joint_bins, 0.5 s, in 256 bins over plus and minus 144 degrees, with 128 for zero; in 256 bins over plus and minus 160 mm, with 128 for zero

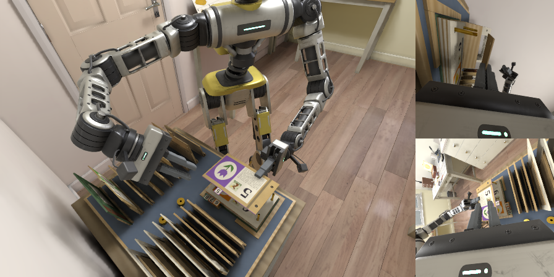R joints 76 70 -71 77 -49 75 -17, 505 -330 247, 23 74 -63, 41 -66 -63, 15. L joints 27 13 -61 81 10 12 -70, 475 -126 93, 52 -85 9, -5 8 100, 1. Torso joints 387. Base. Camera 804 -340 642, -69 14 -71, 28 96 -7

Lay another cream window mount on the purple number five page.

128 128 125 124 119 120 116 34 129 129 127 128 128 125 129 1 128 128 128 128
